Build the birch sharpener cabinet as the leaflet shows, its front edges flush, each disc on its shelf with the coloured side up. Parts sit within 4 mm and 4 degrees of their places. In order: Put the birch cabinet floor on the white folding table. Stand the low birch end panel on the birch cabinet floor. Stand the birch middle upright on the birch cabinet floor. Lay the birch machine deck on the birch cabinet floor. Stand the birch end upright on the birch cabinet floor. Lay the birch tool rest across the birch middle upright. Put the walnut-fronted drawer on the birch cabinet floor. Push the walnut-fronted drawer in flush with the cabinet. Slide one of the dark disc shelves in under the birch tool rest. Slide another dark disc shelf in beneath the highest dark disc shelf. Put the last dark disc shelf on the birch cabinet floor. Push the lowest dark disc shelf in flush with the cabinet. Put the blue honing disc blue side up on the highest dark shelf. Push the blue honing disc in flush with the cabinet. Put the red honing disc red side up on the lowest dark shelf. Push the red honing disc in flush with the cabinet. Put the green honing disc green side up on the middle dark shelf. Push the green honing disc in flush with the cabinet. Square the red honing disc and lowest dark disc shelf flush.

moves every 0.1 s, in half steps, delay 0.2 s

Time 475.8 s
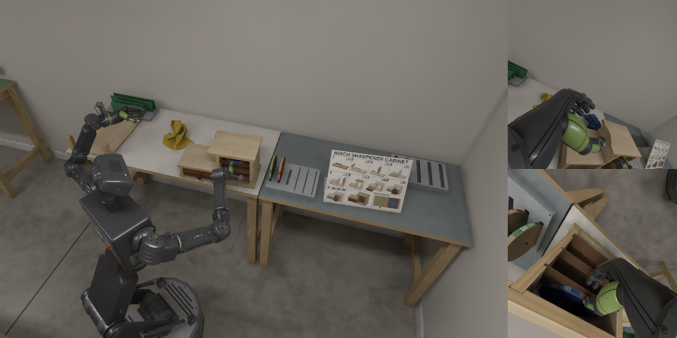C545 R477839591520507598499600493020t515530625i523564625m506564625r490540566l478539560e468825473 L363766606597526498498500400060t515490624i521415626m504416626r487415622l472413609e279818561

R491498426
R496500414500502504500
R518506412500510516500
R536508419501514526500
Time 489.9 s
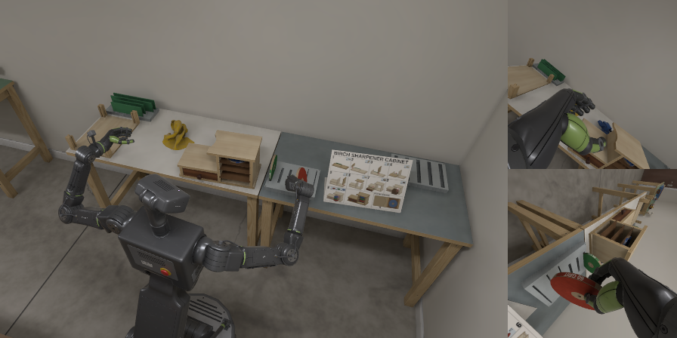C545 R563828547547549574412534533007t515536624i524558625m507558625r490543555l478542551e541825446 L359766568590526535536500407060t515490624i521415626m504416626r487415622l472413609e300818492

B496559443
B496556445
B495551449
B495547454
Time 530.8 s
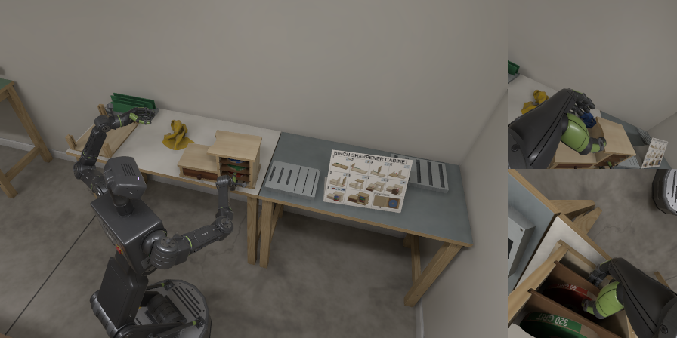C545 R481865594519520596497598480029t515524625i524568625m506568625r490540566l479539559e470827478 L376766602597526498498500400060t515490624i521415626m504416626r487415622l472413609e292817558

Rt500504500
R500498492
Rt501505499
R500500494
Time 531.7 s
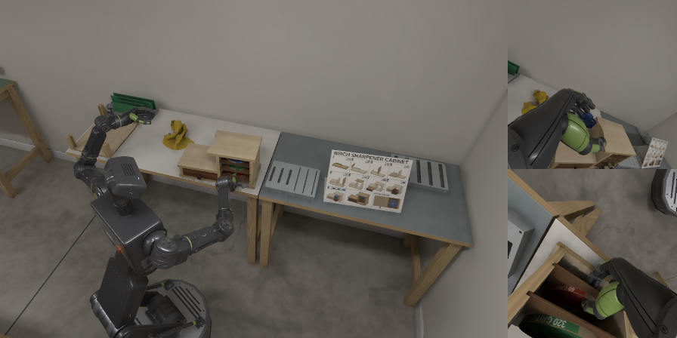C545 R481865592519520596497598480030t515523625i524568625m506568625r490540566l479539559e471828477 L376766602597526498498500400060t515490624i521415626m504416626r487415622l472413609e292817558

R500488502t501516496i499493498m500493497r500500497l501500497
R502490504498500500500t502519495i499492498m499491497
R502492506r500500497l501501497
R502496506498500500500t501514496i500495499m500495499r500500497l501500498
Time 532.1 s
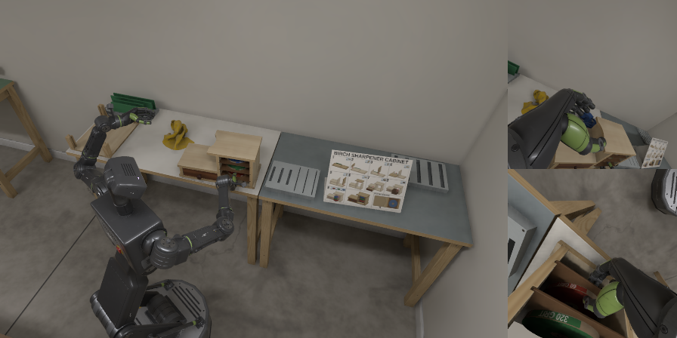C545 R481863593519521596497598480014t515533623i523562624m506562623r490540564l479539557e471827478 L376766602597526498498500400060t515490624i521415626m504416626r487415622l472413609e292817558

R502498504t501513496i500495499m500494498r500500497l500500498
Rt501513496i499494499m500493498r500500497l500500498
Ri499494499r500500497l500500498
Rt500495502i501503502m500503502r500500505l500499504
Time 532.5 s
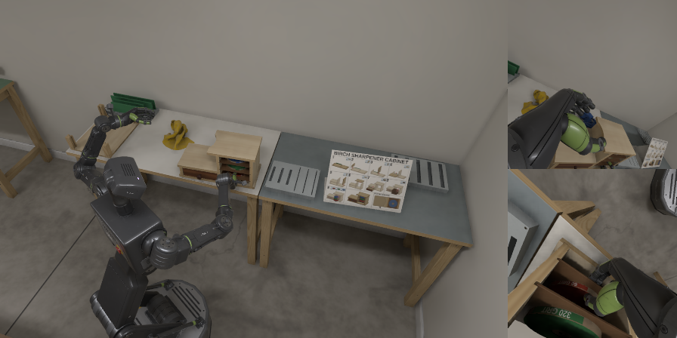C545 R481863594519522596497598479012t515534623i523561624m506561623r490540561l479540555e470826480 L376766602597526498498500400060t515490624i521415626m504416626r487415622l472413609e292817558

Rt500494502i501504502m500504502
Rt499494502i501504501m500504502
R500498498i500501500m500502501l500500502
R500498498t500500499m500499500r499501501
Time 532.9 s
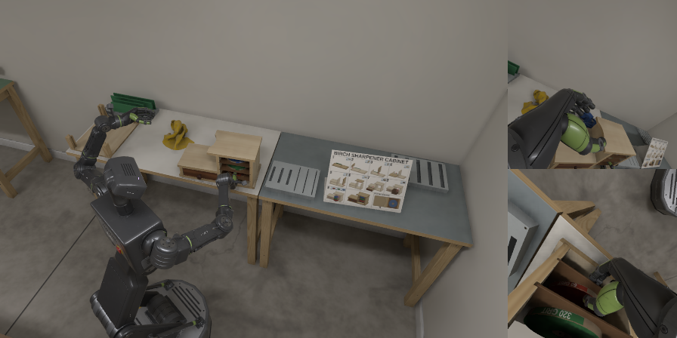C545 R481863594519522596497598478019t515530625i524564626m506564625r491540564l479539558e470826480 L376766602597526498498500400060t515490624i521415626m504416626r487415622l472413609e292817558

R500500496t500502499m500499499l500500501
R500500496r500500501
R500502496
hold
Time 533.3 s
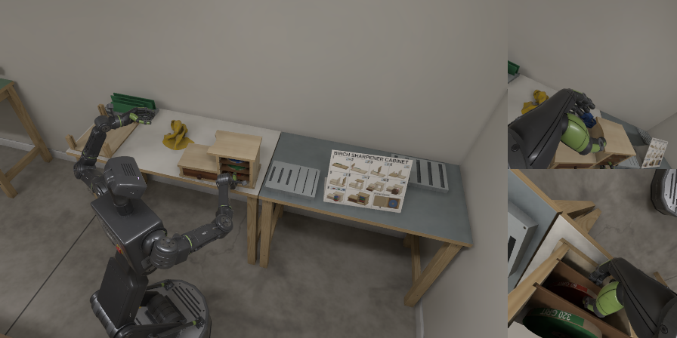C545 R481864595519522596497598479020t515529624i524564626m506564625r490540566l479539559e470826480 L376766602597526498498500400060t515490624i521415626m504416626r487415622l472413609e292817558

hold
R500500498
Rt501503500
R500500496
R500500494t501504500
R500500494
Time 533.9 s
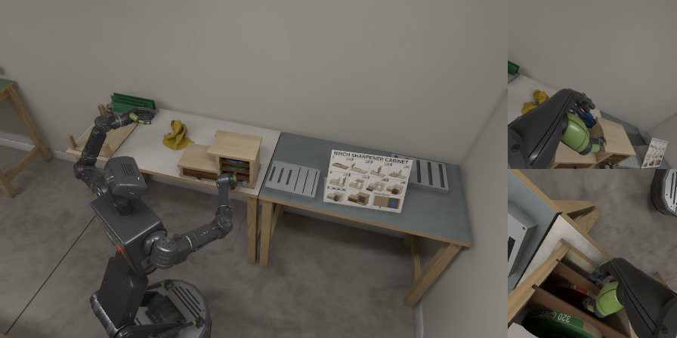C545 R481864594519522596497598479021t515528625i524564626m506564625r490540566l479539559e470826480 L376766602597526498498500400060t515490624i521415626m504416626r487415622l472413609e292817558

R500500494t500505499
R500500492t500506499
R500502492
R500502492t501507498
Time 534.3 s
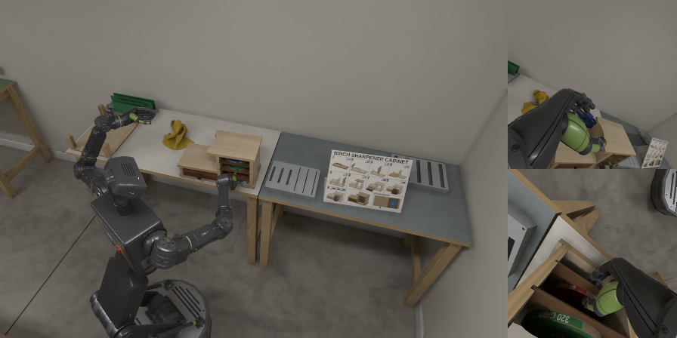C545 R481864594519521596497598479022t515527625i524564626m506564625r490540566l479539559e470826479 L376766602597526498498500400060t515490624i521415626m504416626r487415622l472413609e292817558

R500500492
R500500492t501508498
R500502492
hold
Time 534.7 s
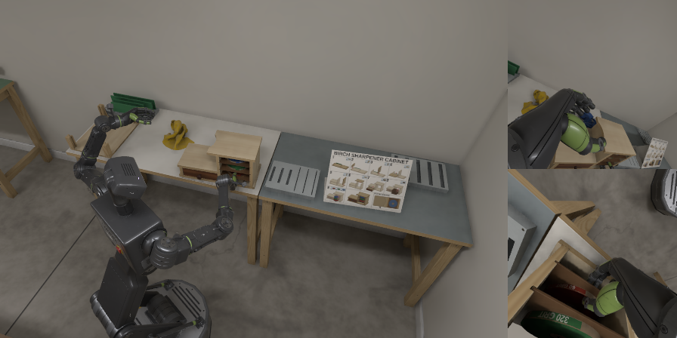C545 R481864593519521596497598479021t515528625i524564626m506564625r490540566l479539559e471827478 L376766602597526498498500400060t515490624i521415626m504416626r487415622l472413609e292817558

Rt500508498
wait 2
R500498496t500506498i500502500m500502501
R502498494
R502498494m500502500
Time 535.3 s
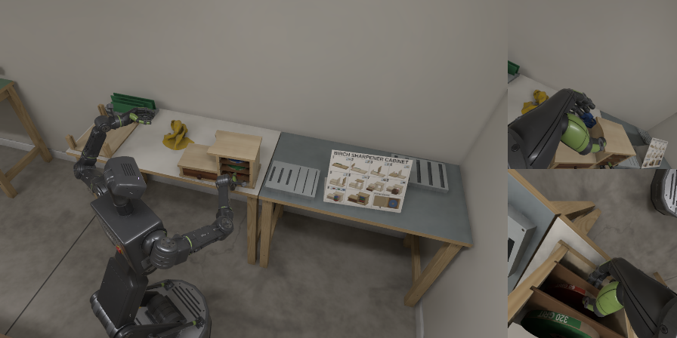C545 R481864593519521596497598479021t515528625i524564626m506564625r490540566l479539559e471827478 L376766602597526498498500400060t515490624i521415626m504416626r487415622l472413609e292817558

R504498496
R504498502
R504500506t500504499
R502502506t501503499
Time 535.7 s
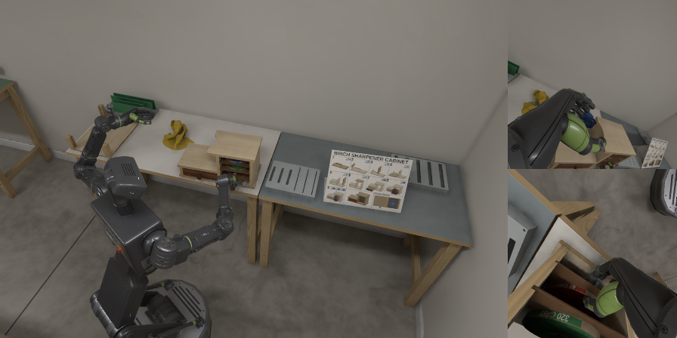C545 R481864593519522596497598479021t514530624i524566626m506566625r490540566l479539559e471827478 L376766602597526498498500400060t515490624i521415626m504416626r487415622l472413609e292817558

R502504506t501502499
hold
Rt501503500
hold
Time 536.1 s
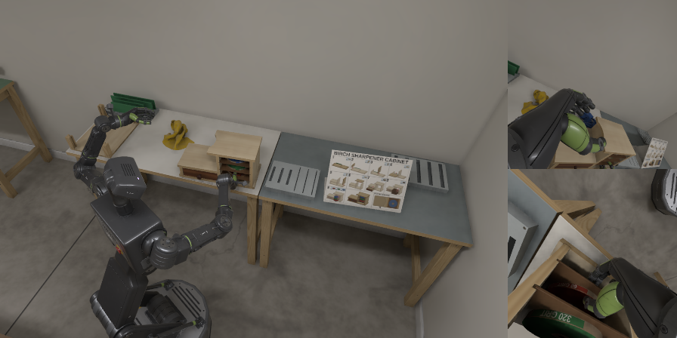C545 R482864595519521596497598479023t515528624i524566626m506566625r490540566l479539559e469826480 L376766602597526498498500400060t515490624i521415626m504416626r487415622l472413609e292817558

hold
hold
R500502498
hold
R500504496
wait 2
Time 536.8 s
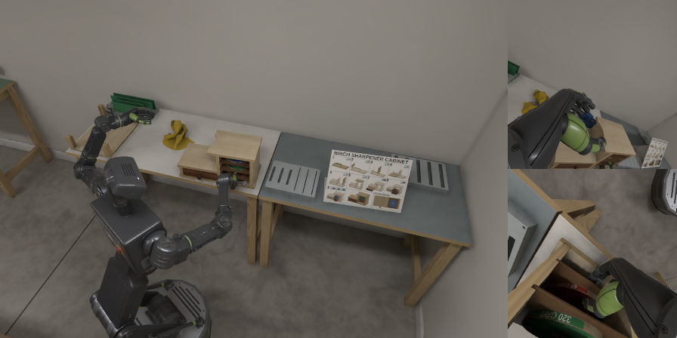C545 R482864595519521596497598479024t515527624i524566626m506566625r490540566l479539559e469826480 L376766602597526498498500400060t515490624i521415626m504416626r487415622l472413609e292817558

R502502498t501506499
hold
R500504496
Rt501507499
R502502494
R502502492
R500504492t500508498
R500504492
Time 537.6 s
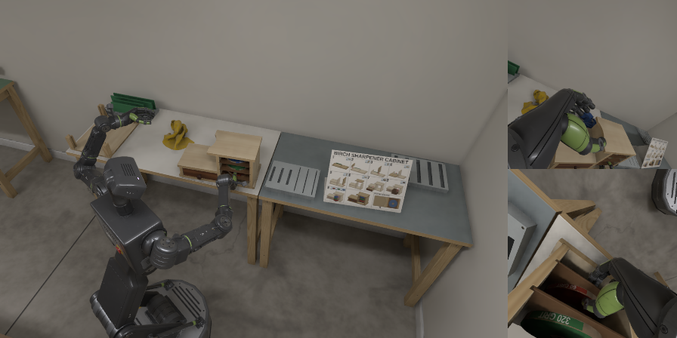C545 R482865595519521596497598479025t515526625i524566626m506566625r490540566l479539559e469826480 L376766602597526498498500400060t515490624i521415626m504416626r487415622l472413609e292817558

Rt500509498
R500504492t500510498
hold
Rt501511498
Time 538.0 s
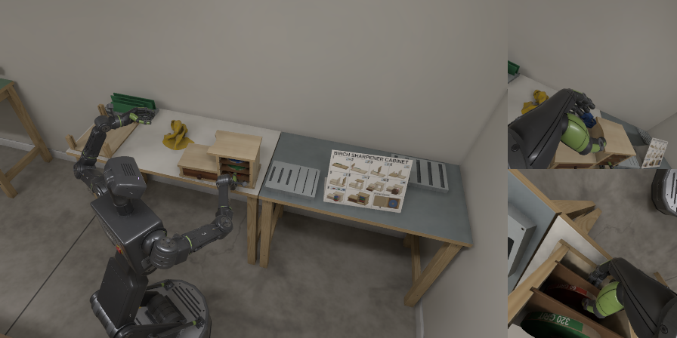C545 R482865594519521596497598479026t515525625i524566626m506566625r490540566l479539559e470827479 L376766602597526498498500400060t515490624i521415626m504416626r487415622l472413609e292817558

hold
Rt501512497
hold
R500504492t501513497
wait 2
R500504490t500513497
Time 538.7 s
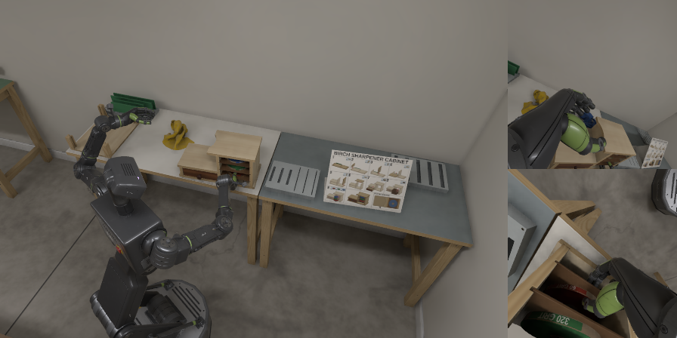C545 R481865594519521596497598479025t515526625i524566626m506566625r490540566l479539559e470827479 L376766602597526498498500400060t515490624i521415626m504416626r487415622l472413609e292817558

hold
R500506490
Rt501513497
R500506492500502502500t501513496
